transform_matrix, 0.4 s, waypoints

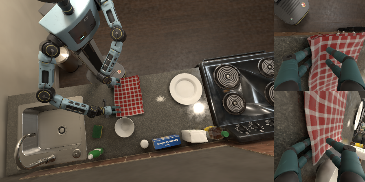R 545 -290 940, 50 50 -71, 50 50 71, 33, tips 19 -25 131, 19 24 131, -19 25 131, -19 -25 131. L 403 -127 939, 22 20 -96, 68 68 29, 32, tips 18 25 131, 19 -24 131, -19 -24 131, -19 25 131. Camera 740 -278 2153, -13 17 -98, 81 59 -1
right matrix: -0.705 0.499 0.505 0.545 0.709 0.500 0.497 -0.290 -0.004 0.708 -0.706 0.940; gripper: 0.033; thumb: 0.019 -0.025 0.131; index: 0.019 0.024 0.131; middle: -0.019 0.025 0.131; ring: -0.019 -0.025 0.131
left matrix: -0.704 0.677 0.215 0.403 0.711 0.675 0.198 -0.127 -0.011 0.292 -0.956 0.939; gripper: 0.032; thumb: 0.018 0.025 0.131; index: 0.019 -0.024 0.131; middle: -0.019 -0.024 0.131; ring: -0.019 0.025 0.131

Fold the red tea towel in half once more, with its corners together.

right matrix: -0.705 0.498 0.505 0.526 0.709 0.500 0.497 -0.308 -0.004 0.708 -0.706 0.945; gripper: 0.035; thumb: 0.019 -0.026 0.131; index: 0.019 0.026 0.131; middle: -0.019 0.026 0.131; ring: -0.019 -0.026 0.131
left matrix: -0.705 0.695 0.140 0.388 0.709 0.695 0.121 -0.142 -0.013 0.184 -0.983 0.943; gripper: 0.035; thumb: 0.018 0.026 0.131; index: 0.019 -0.026 0.131; middle: -0.019 -0.026 0.131; ring: -0.019 0.027 0.131
